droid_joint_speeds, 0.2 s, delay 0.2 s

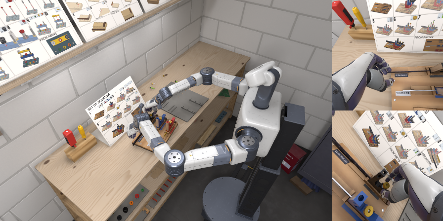R joints 81 22 -89 75 54 -60 51, 696 -61 92, -1 -1 -100, 98 18 -1, 13, tips 15 27 124, 16 67 125, 7 44 72, -10 40 64, -22 39 57. L joints 86 36 -87 77 76 -62 67, 690 153 148, -13 -40 -91, -94 -25 24, 18, tips 15 -31 124, 21 -64 125, 4 -63 125, -12 -64 122, -27 -66 110. Torso joints 728. Base. Camera 172 970 1253, 26 -67 -70, -93 -36 -1

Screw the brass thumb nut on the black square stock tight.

[-0.10, -0.03, 0.22, -0.32, 0.81, 0.02, -1.58, 0.93, -0.001, 0.028, 0.000, 0.000, -0.025, 0.000, 0.000, 0.000, 0.000, 0.000, 0.000, 0.000, 0.000, 0.000, 0.000, 0.00, 0.00, 0.00, 0.00, 0.00, 0.00, 0.00, 0.81, 0.000, 0.000, 0.000, 0.000, 0.000, 0.000, 0.000, 0.000, 0.000, 0.000, 0.000, 0.000, 0.000, 0.000, 0.000, 0.000, 0.000, 0.000, 0.00]
